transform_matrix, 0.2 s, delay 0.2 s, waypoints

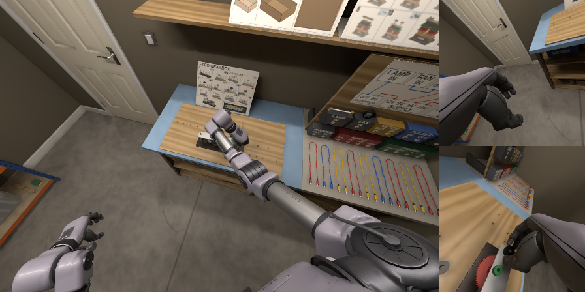R 531 -344 128, 0 0 -100, -73 -69 0, 21, tips 15 27 124, 22 63 125, 5 64 125, -12 42 56, -28 40 51. L 441 389 206, 0 0 -100, -100 0 0, 44, tips 15 -18 124, 23 -76 126, 5 -76 125, -13 -76 122, -34 -77 109. Base. Head -29 62. Camera 216 -32 871, 41 -23 -88, -49 -87 0
right matrix: 0.687 -0.727 0.003 0.531 -0.727 -0.687 -0.001 -0.344 0.002 -0.002 -1.000 0.128; gripper: 0.021; thumb: 0.015 0.027 0.124; index: 0.022 0.063 0.125; middle: 0.005 0.064 0.125; ring: -0.012 0.042 0.056; little: -0.028 0.040 0.051
left matrix: 0.000 -1.000 0.000 0.441 -1.000 0.000 0.003 0.389 -0.003 0.000 -1.000 0.206; gripper: 0.044; thumb: 0.015 -0.018 0.124; index: 0.023 -0.076 0.126; middle: 0.005 -0.076 0.125; ring: -0.013 -0.076 0.122; little: -0.034 -0.077 0.109
base: 0.000 0.000 0.000
head: -0.512 1.081

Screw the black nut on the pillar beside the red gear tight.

right matrix: 0.994 -0.108 0.002 0.532 -0.108 -0.994 0.004 -0.342 0.001 -0.005 -1.000 0.134; gripper: 0.029; thumb: 0.015 0.025 0.124; index: 0.022 0.068 0.125; middle: 0.005 0.069 0.125; ring: -0.012 0.041 0.059; little: -0.028 0.039 0.054
left matrix: 0.000 -1.000 -0.001 0.441 -1.000 0.000 0.006 0.389 -0.006 0.001 -1.000 0.207; thumb: 0.014 -0.017 0.124; index: 0.024 -0.076 0.126; ring: -0.014 -0.076 0.122; little: -0.035 -0.077 0.110
head: -0.510 1.079
